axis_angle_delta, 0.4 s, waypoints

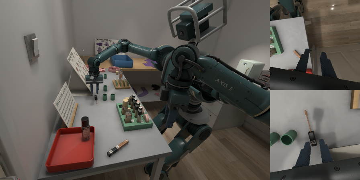R 521 -240 854, 0 0 -100, 100 4 0, 23. L 310 330 1034, 0 0 -100, 35 94 0, 28. Base. Camera 551 634 1305, -31 -85 -43, -95 29 11

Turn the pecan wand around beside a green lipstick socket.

right position: -0.6 0.0 -0.9; rotation: 0.45 -0.26 -0.86 0.7
left position: 0.0 0.0 0.0; rotation: -0.53 -0.61 -0.59 0.2
base: 0.0 0.0 0.0
